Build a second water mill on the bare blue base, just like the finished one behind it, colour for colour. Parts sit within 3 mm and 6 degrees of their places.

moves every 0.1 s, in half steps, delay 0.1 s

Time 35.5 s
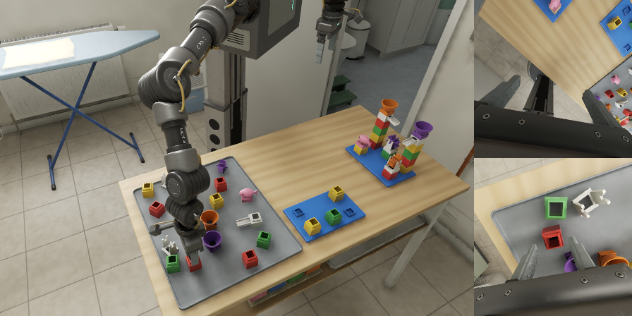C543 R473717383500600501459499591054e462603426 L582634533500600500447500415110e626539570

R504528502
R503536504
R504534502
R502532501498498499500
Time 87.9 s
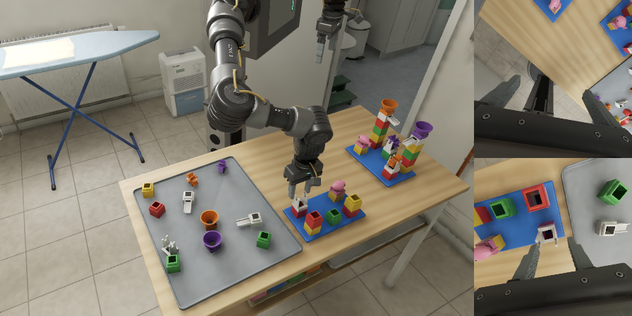C543 R554704431500600499409500458050e501613421 L583634534500600500447500415110e626539570

R391490463502530501500
R377496456500536500500
R377498456500540500500
R376500458500544500500
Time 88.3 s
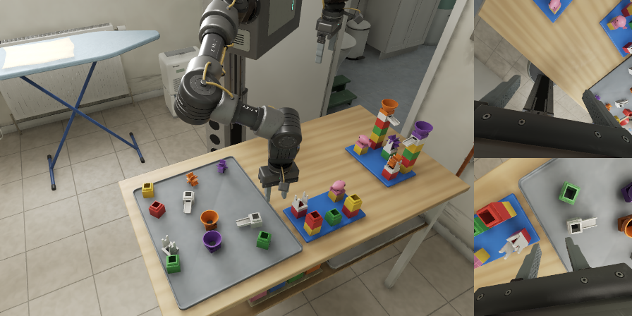C543 R533702424500600500403500477043e482607421 L582634533500600500447500415110e626539570

R376504458500548500500
R376508458500550500500
R377510456500550500500
R375514455500550500500
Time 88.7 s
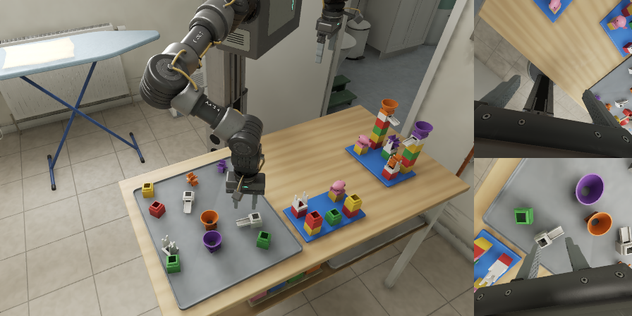C543 R509703415500600500401500510043e462599426 L583634534500600500447500415110e626539570

R377516456500550500500
R377520456500548500500
R377522456498546499500
R379524457498542499500
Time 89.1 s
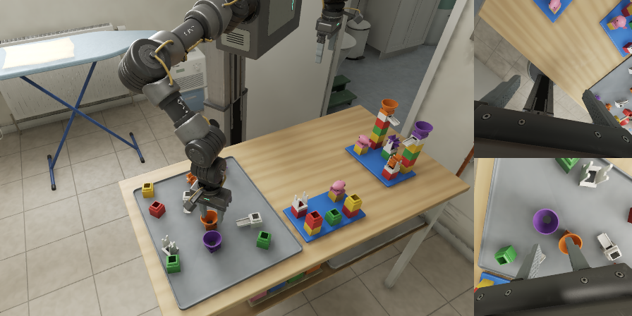C543 R487706408500600501408500539043e451592430 L582634533500600500447500415110e626539570

R380526460499538502500
R388530461499532502500
R401532466500524500500
R430532475500516500500
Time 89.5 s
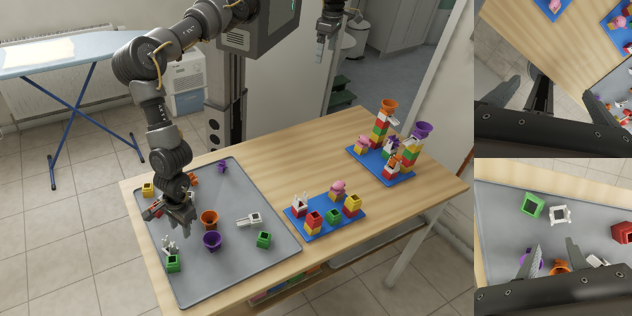C543 R461712399500600500423500564043e448591432 L582634534500600500447500415110e626539570

R456528485
R481518493499504502500
hold
hold
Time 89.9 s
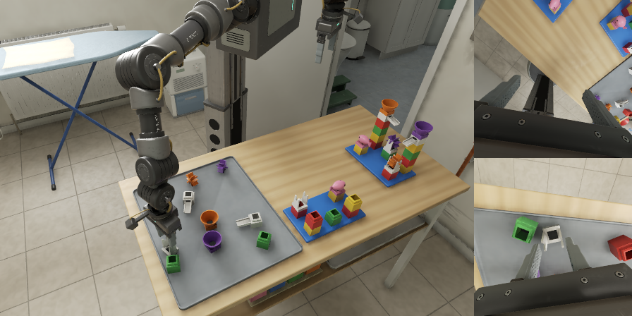C543 R453717396500600500427500568043e450595431 L582634533500600500447500415110e626539570

hold
hold
R501514503
R503528504
R504538502
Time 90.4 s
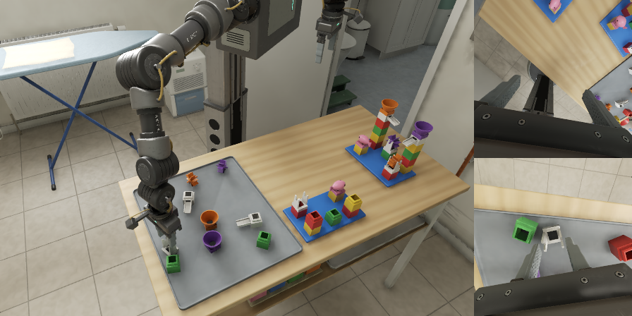C543 R453718396500600500427500568043e450595431 L582634534500600500447500415110e626539570

R502536501
R500532500498498499500
R500528500
R500528500
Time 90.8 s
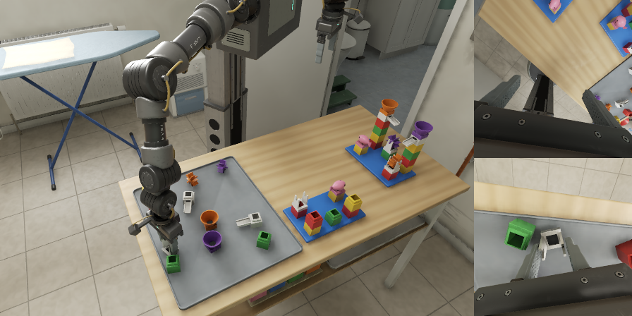C543 R453725396500600500426500568043e453601430 L582634533500600500447500415110e626539570

R499524502
R501516503
hold
hold
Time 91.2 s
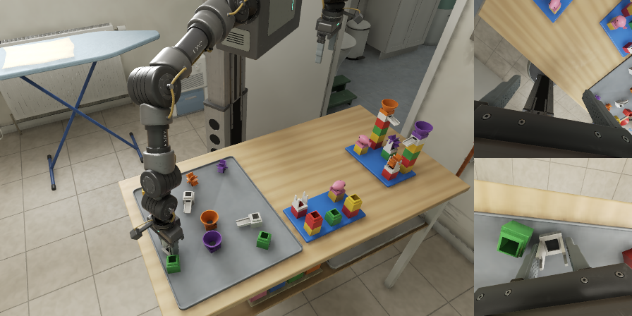C543 R453730396500600500426500567043e455605430 L582634533500600500447500415110e626539570

R500498500500500500485
hold
hold
hold
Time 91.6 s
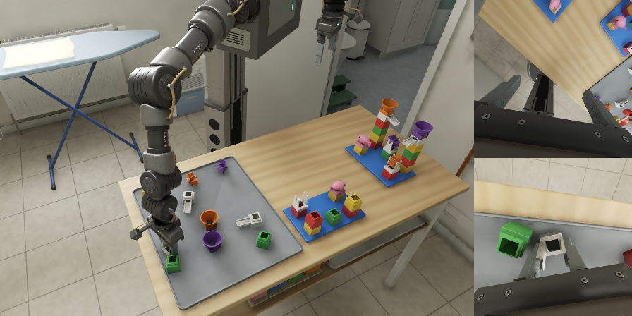C543 R453730396500600500426500567037e455605430 L582634534500600500447500415110e626539570

hold
hold
R500480500
R502460501
R505438503500502500500
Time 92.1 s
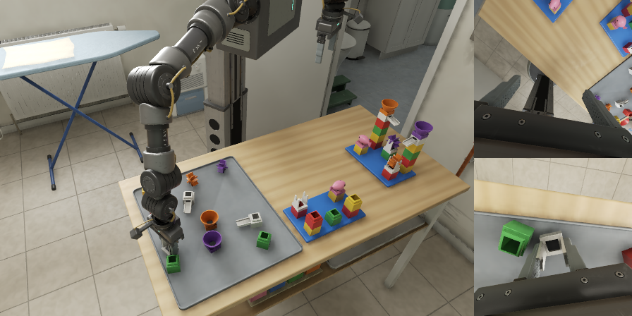C543 R454728396500600500426500567037e455605430 L582634533500600500447500415110e626539570

R517432506
R542440509
R570456516500504500500
R599468521502506501500
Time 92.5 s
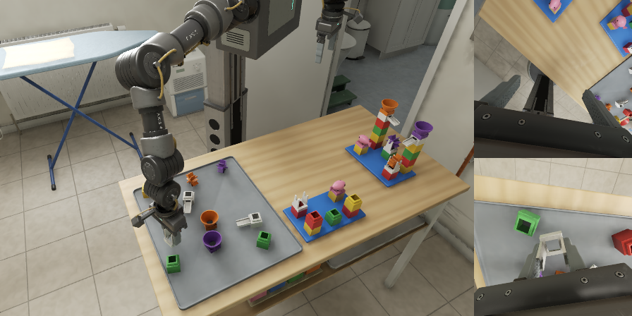C543 R459716397500600499427500568037e450594431 L582634534500600500447500415110e626539570

R615474524502508501500
R625478527501508498500
R626480528501508498500
R626482530500510500500
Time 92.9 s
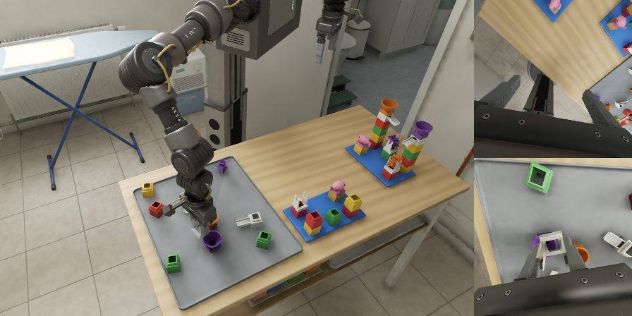C543 R481711402500600500431500572037e451593430 L583634533500600500447500415110e626539570

R626484530500510500500
R626484528500512500500e561528474
R626484528502512501500e570528474
R627482526500512500500
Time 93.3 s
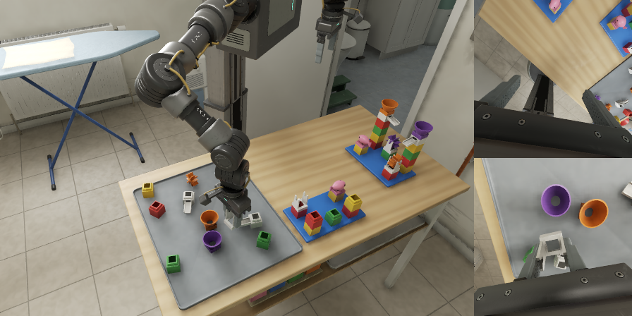C543 R506707407500600500436501577037e460599427 L582634533500600500447500415110e626539570

R626484530500512500500
R626484528500512500500
R626484528500512500500
R626484528500510500500
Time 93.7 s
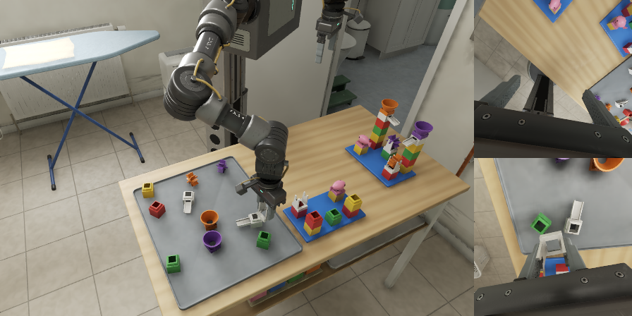C543 R528705412500600500442500581037e476605422 L582634533500600500447500415110e626539570

R626484528500510500500
R626490530500510500500
R626498530500510500500e620510505
R626508530500510500500e625504512
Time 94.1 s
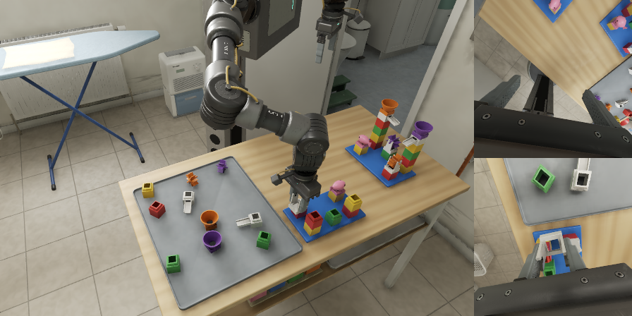C543 R556702418500600500449500586037e497610421 L582634533500600500447500415110e626539570

R623514526500508500500e623510522
R612528525500506500500e612520530
R594540521498506499500
R566542514
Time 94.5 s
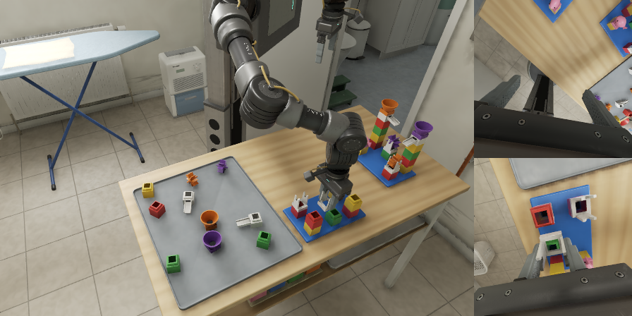C543 R577705423500600501453499588037e521612424 L583634534500600500447500415110e626539570

R539532510
R518518504
hold
R500500500
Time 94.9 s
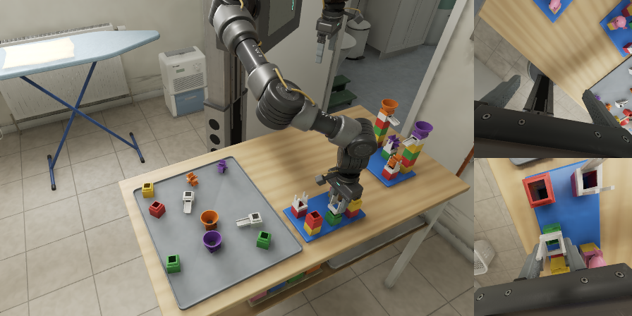C543 R587711425500600500455500589037e532617429 L583634533500600500447500415110e626539570

hold
hold
R500514500
R499528502
R499534502
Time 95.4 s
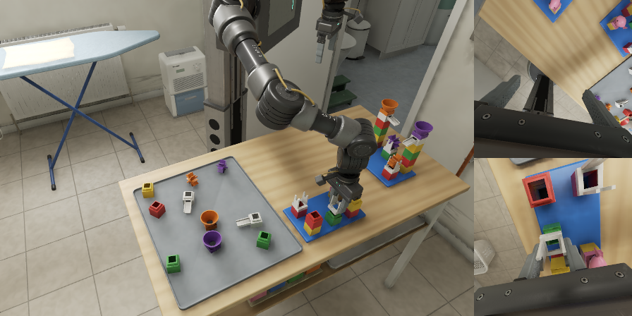C543 R587712425500600500455501589037e532617429 L583634534500600500447500415110e626539570

R499528502
R500522500
R500518500
R500512500
